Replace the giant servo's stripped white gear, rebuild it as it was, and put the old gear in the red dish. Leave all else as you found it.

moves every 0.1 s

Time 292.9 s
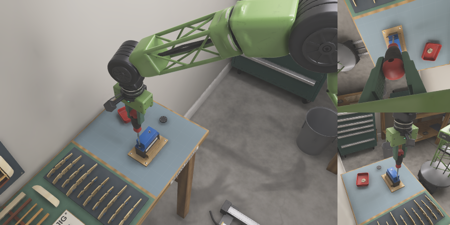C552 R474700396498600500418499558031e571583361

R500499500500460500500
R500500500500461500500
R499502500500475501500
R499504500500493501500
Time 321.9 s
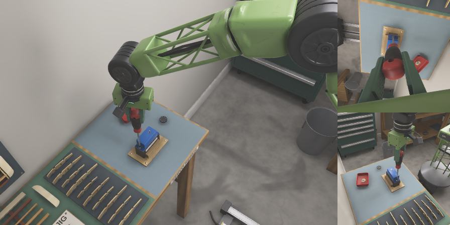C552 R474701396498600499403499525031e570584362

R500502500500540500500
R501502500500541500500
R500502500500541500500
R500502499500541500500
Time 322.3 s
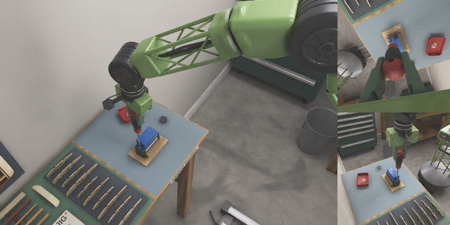C552 R474701396498600500434499575031e571583361

R500502499500541500500
R501502499500540500500
R500502500500540500500
R500502500500541500500
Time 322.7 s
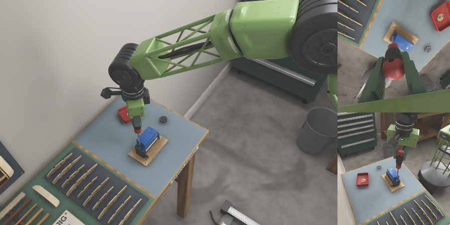C552 R474701396498600501487498599031e571583360

R500502500500541500500
R500502500500541500500
R500502500499541500500
R500502500500540500500
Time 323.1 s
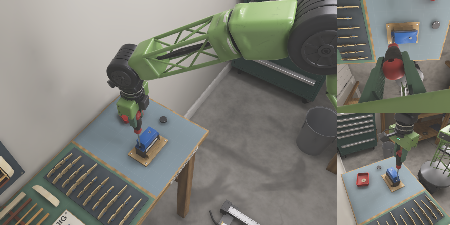C552 R474701396500600502546499589031e570583360

R500502500500540500500
R500502500500541500500
R500502500500542500500
R500502500500542500500
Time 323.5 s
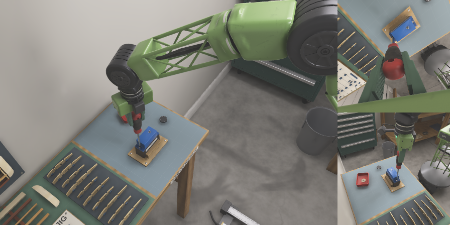C552 R474701395500600502588499547031e570584360

R499502500500542500500
R500502500500542500500
R499502500500543500500
R499502500499543500500
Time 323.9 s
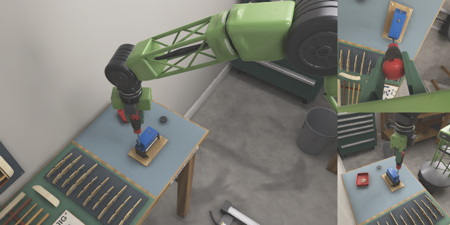C552 R473701395501600501599499487031e569584360

R499502501499543500500
R500502500500543500500
R500502500500543500500
R500502500500542500500
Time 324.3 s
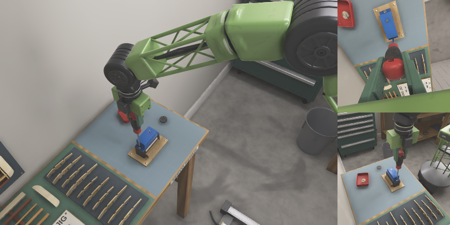C552 R473701395502600500574499433031e569585361

R500502501499529500500
hold
hold
hold
R500497500
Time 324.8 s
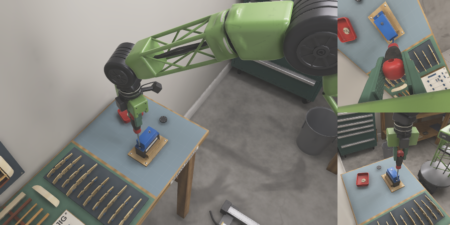C552 R473701395502600500557499418031e569585361

R500490500500500500500
R500481499500492500500
R500474498500484500500
R500477499500480500500
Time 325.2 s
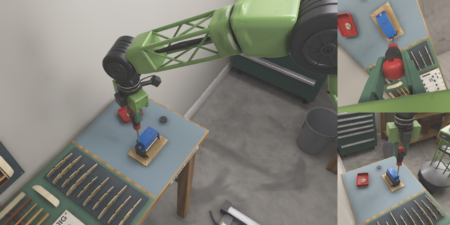C552 R473695395502600500566499425031e571583360

R501479501499478501500
R508485506497477502500
R514493512495476503500
R518499517494474503500
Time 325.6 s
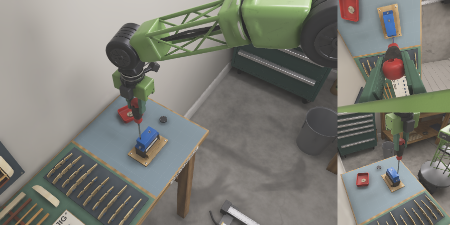C552 R476688397499600496588499453031e576579362

R519501520493472503500
R518503521491470502500
R517503523491469501500
R513504523491468500500
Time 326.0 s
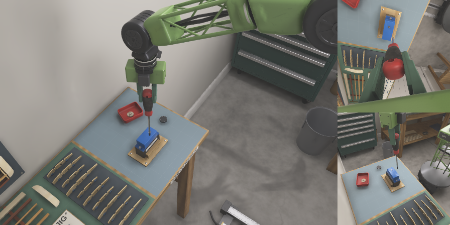C552 R484689407501599484600499495031e579580370

R510504521490468499500
R508504520490468498500
R506504518491468497500
R503505515492468496500
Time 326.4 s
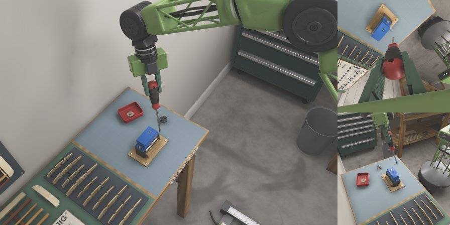C552 R488691415514595473590499543031e573588380

R501507512492468495500
R501506508493468494500
R501506505494467493500
R501506501494467492500
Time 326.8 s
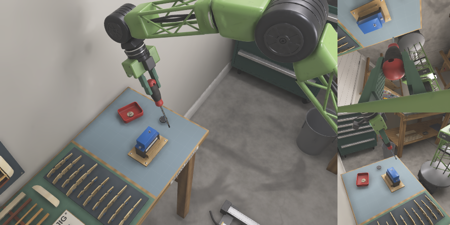C552 R489693419535590475559500581031e563599384

R501508499495468491500
R502507495497468491500
R504508491498468491500
R507508487499468490500
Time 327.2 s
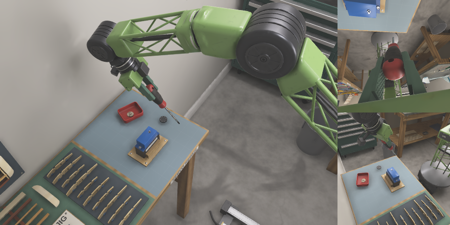C552 R490697418555583492514500599031e554606378

R509508486500468490500
R511512482502468491500
R514517479503468491500
R512526477504470491500
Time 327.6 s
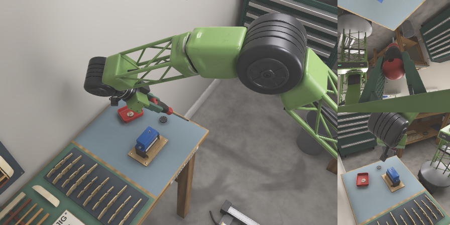C552 R494701412563575518473500596031e552602364

R510535476504472491500
R509540476505474492500
R509541477505477494500
R509539479505480495500
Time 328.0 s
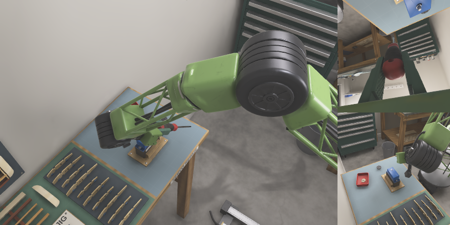C552 R499719400557564552433500574031e548602350

R509536482504482496500
R507528487503487497500
R504519494502493499500
R500516495
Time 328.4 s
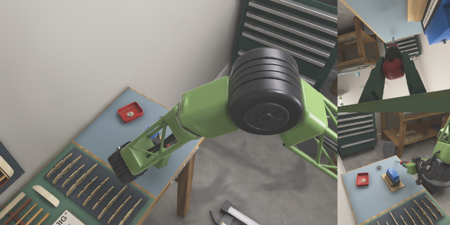C552 R502731395548558566419500559031e544605342

R498515492
R497515492
R497514494
R497513495497501501500
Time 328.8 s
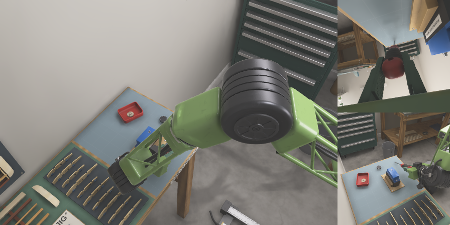C552 R501736392548556567419499559031e540610340

R497515495
R497517495
R497517496
R497516496
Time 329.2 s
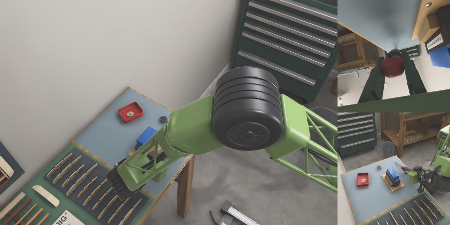C552 R499743390548556567419500559031e537614339

R498517496
R499517497
R499516498
R499515498
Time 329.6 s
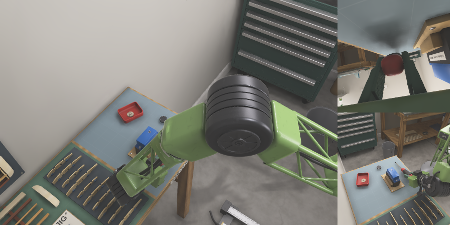C552 R498749389548557567419500559031e534619339

R499515498498501501519
R499511499
hold
hold
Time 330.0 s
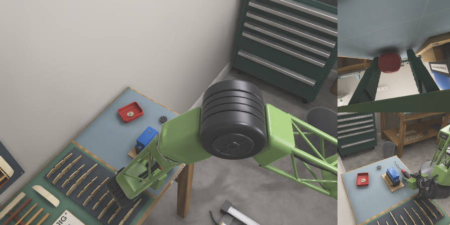C552 R498753388548557566419500559050e532621339

hold
hold
hold
R500492500
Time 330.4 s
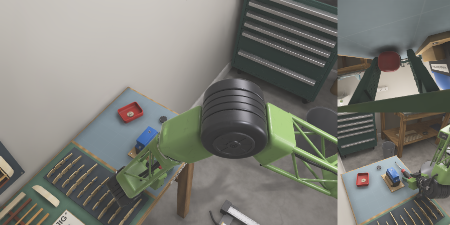C552 R498753388548558565420500559050e532621339

R500483501
R501473502
R502469506500499500494
R505470516
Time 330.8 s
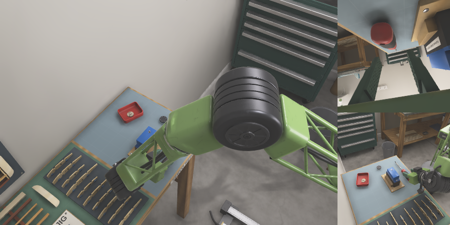C552 R498741390548558566419500559047e537614339

R508474527
R509475537
R511473541
R511475539500499500500
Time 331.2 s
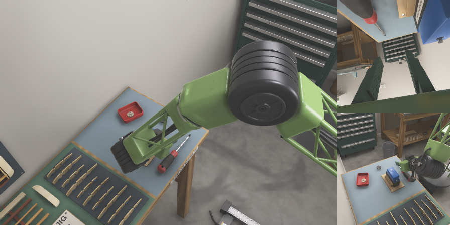C552 R502731404548558566419500559044e545606348

R510480534
R506487524
R504496516499500501500
R502505510495500504500
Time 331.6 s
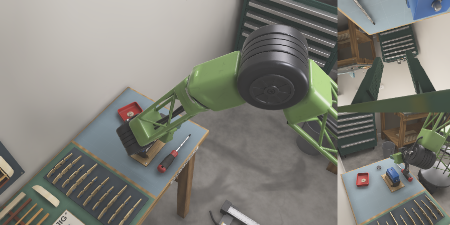C552 R505726415547559566419500558044e550601355

R502512509489500508500
R501519510481499513500
R501524512475499517500
R501525513473500519500
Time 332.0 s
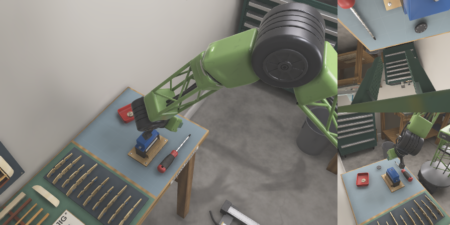C552 R506735421531584543418501558044e558596364

R499524511473500519500
R499521509476500518500
R499517509479500516500
R499514507482500513500
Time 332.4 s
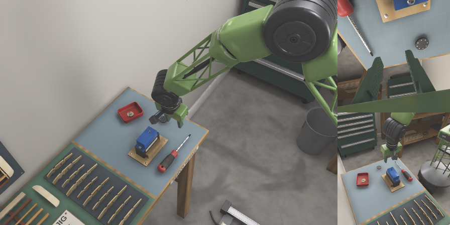C552 R505743425509599512418500557044e567594379

R499512506485500510500
R499511504490500508500
R500512502495500504500
R500510500
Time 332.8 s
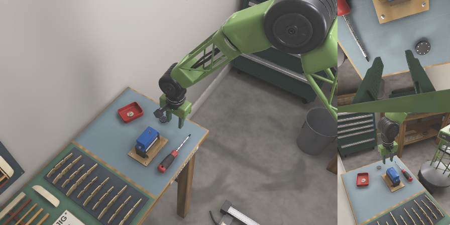C552 R505747426500600500418500558044e569596387

R499506499
R500501499
hold
hold
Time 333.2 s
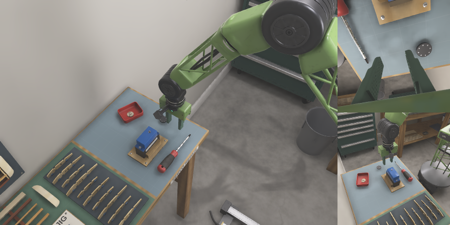C552 R505749426500600500418500557044e569596388

R495500505
R489500511
R483501516
R480501519
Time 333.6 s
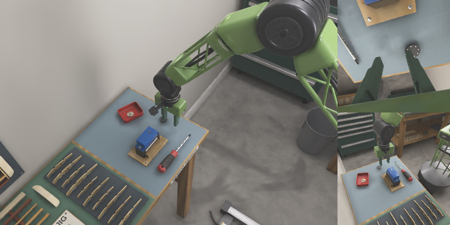C552 R500749431500600500418500557044e567599390

R480501519
R483503516
R490509509
R496516504
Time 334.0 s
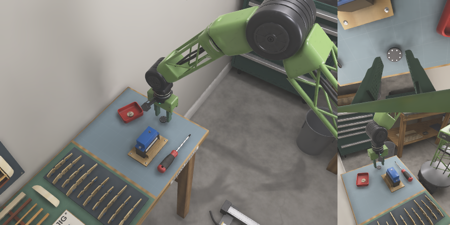C552 R494751437500600500418500557044e563605393

R499516501
R500514500
R500508500
hold
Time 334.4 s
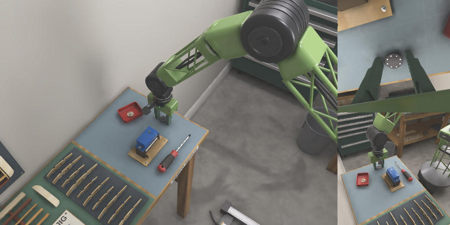C552 R494756437500600500418500557044e561609395

hold
R501499500500500500460
R500500500500500500460
R500500500500500500460
R500500500500500500464
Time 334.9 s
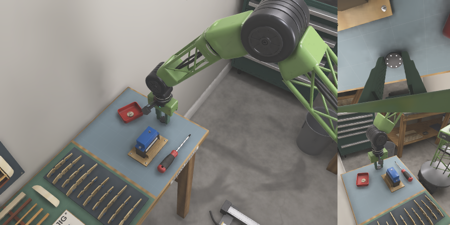C552 R494756437500600500418500557031e561609395

hold
hold
hold
hold
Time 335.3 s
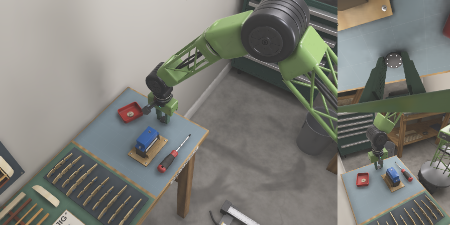C552 R494756437500600500418500557030e561608395

R500492500
R499482499
R498469494
R495462487
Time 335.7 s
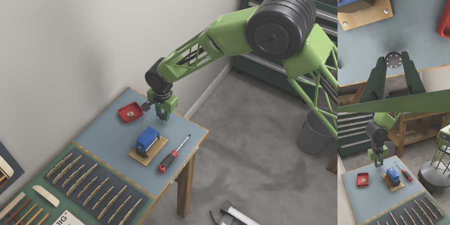C552 R493749436500600500418500557030e563604393

R491459477
R487462469
R485468464
R485475463
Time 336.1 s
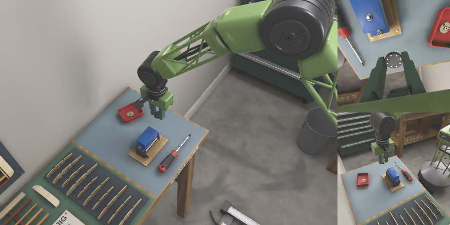C552 R488732423500600500418500557030e567595381

R485486462
R485495464
R489500475
R495502487
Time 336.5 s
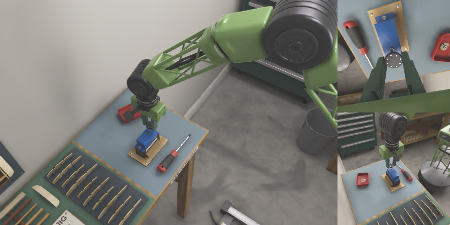C552 R482729409500600500418500557030e565593372

R498506495
R499508498
R500506500
hold
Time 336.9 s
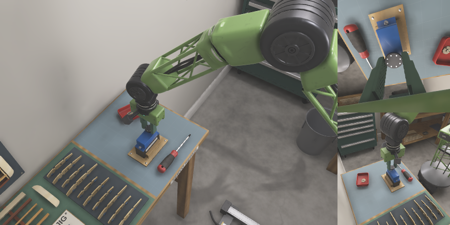C552 R482731408500600500418500557030e563594372

hold
hold
R500502500
R500504500
R500506500
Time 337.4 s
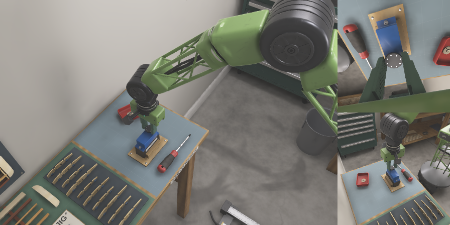C552 R482732408500600500418500557030e563594372

R500505500
R500503500
hold
hold
R500504500
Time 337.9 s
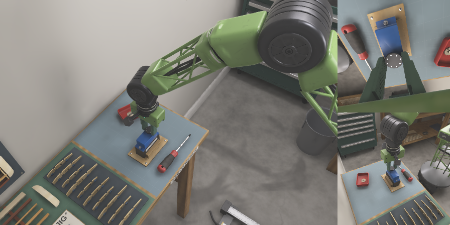C552 R482733408500600500418500557030e562595373

R500509500
R500513500
R500516500
R500516500
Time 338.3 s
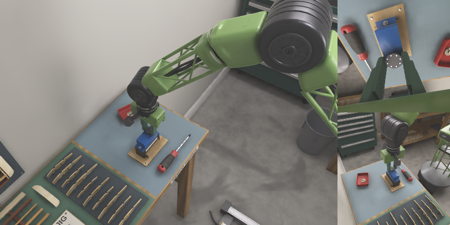C552 R482734408499600500418499557030e562595373

hold
R500512500
R500507500
R500502500
R500498500
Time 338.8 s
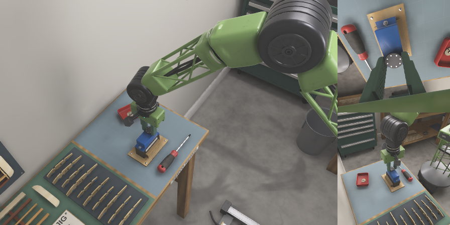C552 R482734408500600500418500557030e562595373

hold
R500498500
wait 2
R500500500
R500501500500500500516
R500502500
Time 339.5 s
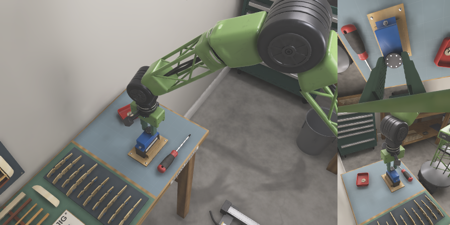C552 R482734408500600500418500557032e562595373

hold
hold
R500499500500500500514
R500494500
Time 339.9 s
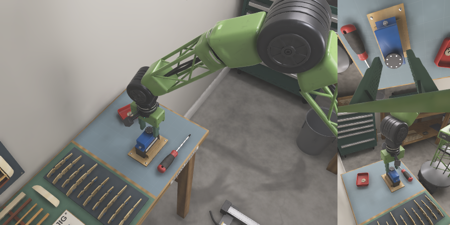C552 R482734408500600500418500557053e562595373

R500487500
R500476500
R500467500
R500462500
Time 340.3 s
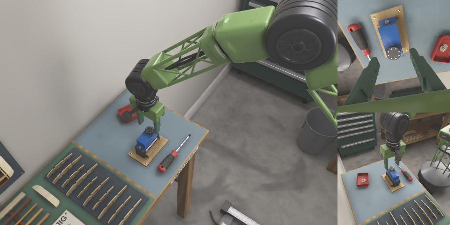C552 R482724408500600500418500557060e566591371

R500464500
R500473500
R500483500
R500493500
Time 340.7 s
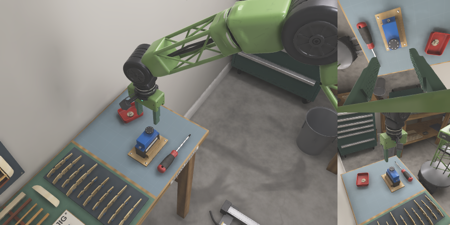C552 R482712408500600500418500557060e571586369

hold
hold
hold
hold
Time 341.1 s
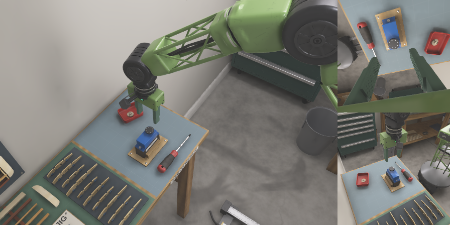C552 R482712408500600500418500557060e571586369

hold
hold
hold
hold
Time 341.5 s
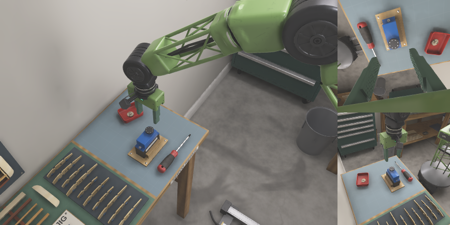C552 R482712408500600500418500557060e571586369

done
